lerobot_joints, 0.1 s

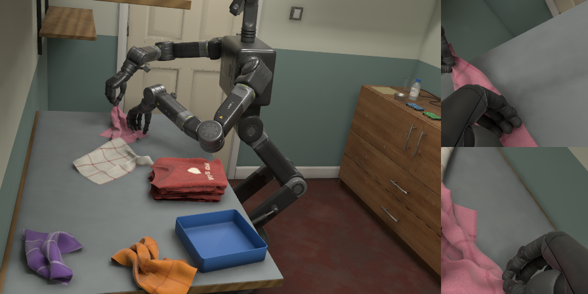R joints 77 31 -77 96 57 -64 34, 548 -52 88, 0 0 -100, 85 53 1, 0, tips 19 48 121, 24 58 125, 6 51 125, -13 50 122, -27 53 109. L joints 45 34 -49 107 62 -71 -11, 444 69 16, 0 0 -100, -44 90 0, 35, tips 14 -22 124, 21 -71 126, 4 -71 125, -13 -72 122, -28 -74 109. Torso joints 274. Base. Camera 636 1921 784, -26 -88 -40, -96 23 13
{"right_j1.pos": 77.4, "right_j2.pos": 31.4, "right_j3.pos": -77.1, "right_j4.pos": 95.7, "right_j5.pos": 57.0, "right_j6.pos": -63.7, "right_j7.pos": 34.1, "right_grip.pos": 0, "right_thumb_x.pos": 19.0, "right_thumb_y.pos": 48.0, "right_thumb_z.pos": 120.8, "right_index_x.pos": 24.2, "right_index_y.pos": 58.0, "right_index_z.pos": 124.5, "right_middle_x.pos": 5.8, "right_middle_y.pos": 50.8, "right_middle_z.pos": 124.8, "right_ring_x.pos": -12.6, "right_ring_y.pos": 50.5, "right_ring_z.pos": 121.9, "right_little_x.pos": -27.3, "right_little_y.pos": 52.7, "right_little_z.pos": 109.3, "left_j1.pos": 44.9, "left_j2.pos": 34.2, "left_j3.pos": -49.1, "left_j4.pos": 107.4, "left_j5.pos": 61.5, "left_j6.pos": -70.7, "left_j7.pos": -11.0, "left_grip.pos": 36, "left_thumb_x.pos": 14.3, "left_thumb_y.pos": -21.8, "left_thumb_z.pos": 124.3, "left_index_x.pos": 20.9, "left_index_y.pos": -71.4, "left_index_z.pos": 125.6, "left_middle_x.pos": 4.0, "left_middle_y.pos": -71.4, "left_middle_z.pos": 125.3, "left_ring_x.pos": -12.6, "left_ring_y.pos": -72.1, "left_ring_z.pos": 121.7, "left_little_x.pos": -27.9, "left_little_y.pos": -74.0, "left_little_z.pos": 108.9, "t1.pos": 274.2, "forward.pos": 0.0, "left.pos": 0.0, "turn_left.pos": 0.0}

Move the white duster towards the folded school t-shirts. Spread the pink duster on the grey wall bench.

{"right_j1.pos": 77.4, "right_j2.pos": 31.4, "right_j3.pos": -77.1, "right_j4.pos": 95.6, "right_j5.pos": 57.1, "right_j6.pos": -63.7, "right_j7.pos": 34.0, "right_grip.pos": 0, "right_thumb_x.pos": 20.3, "right_thumb_y.pos": 74.9, "right_thumb_z.pos": 103.9, "right_index_x.pos": 20.3, "right_index_y.pos": 40.0, "right_index_z.pos": 116.3, "right_middle_x.pos": 5.2, "right_middle_y.pos": 40.6, "right_middle_z.pos": 119.5, "right_ring_x.pos": -12.6, "right_ring_y.pos": 50.8, "right_ring_z.pos": 121.9, "right_little_x.pos": -27.2, "right_little_y.pos": 52.6, "right_little_z.pos": 109.3, "left_j1.pos": 44.5, "left_j2.pos": 34.1, "left_j3.pos": -49.2, "left_j4.pos": 107.0, "left_j5.pos": 61.3, "left_j6.pos": -70.3, "left_j7.pos": -11.3, "left_grip.pos": 35, "left_thumb_x.pos": 15.3, "left_thumb_y.pos": -22.8, "left_thumb_z.pos": 124.3, "left_index_x.pos": 20.8, "left_index_y.pos": -71.5, "left_index_z.pos": 125.6, "left_middle_x.pos": 4.4, "left_middle_y.pos": -71.6, "left_middle_z.pos": 125.3, "left_ring_x.pos": -12.5, "left_ring_y.pos": -72.4, "left_ring_z.pos": 121.7, "left_little_x.pos": -27.8, "left_little_y.pos": -74.1, "left_little_z.pos": 108.8, "t1.pos": 274.2, "forward.pos": 0.0, "left.pos": 0.0, "turn_left.pos": 0.0}
